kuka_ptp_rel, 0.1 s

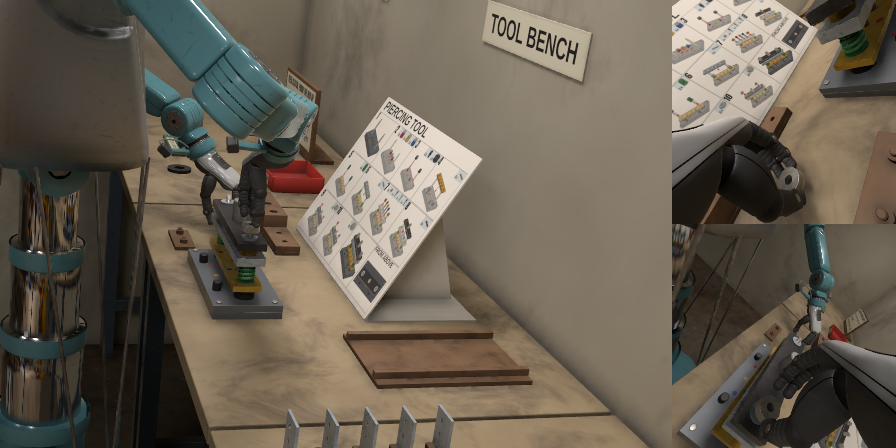R joints 31 62 -65 119 73 -45 -35, 295 -180 993, 0 0 -100, 17 98 0, 35, tips 15 22 124, 24 72 125, 6 72 125. L joints 23 42 -64 88 35 -28 10, 388 186 854, 0 0 -100, -77 64 0, 22, tips 15 -28 124, 24 -65 125, 6 -65 125. Torso joints 504. Base. Camera -370 -1679 1520, 46 83 -31, 89 -44 12

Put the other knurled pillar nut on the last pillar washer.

R: PTP_REL {A1 -0.91, A2 -0.39, A3 1.57, A4 0.05, A5 0.07, A6 -1.05, A7 -0.13}
R: GRIP(35.1)
L: PTP_REL {A1 -0.70, A2 -0.27, A3 1.28, A4 0.20, A5 0.49, A6 -0.72, A7 -1.18}
L: GRIP(7.8)
SET_torso({t1 9.7})
